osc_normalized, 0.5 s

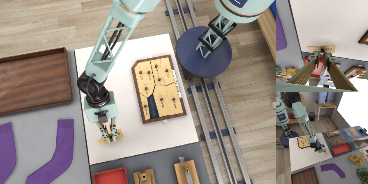R 1056 130 81, 26 48 -84, -89 46 -1, 13. Base. Camera 1006 242 1033, -19 -20 -96, -77 64 2

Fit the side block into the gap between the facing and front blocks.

[-0.273, 0.016, 0.004, 0.001, 0.003, -0.490, 1.00, 0.000, 0.000, 0.000]
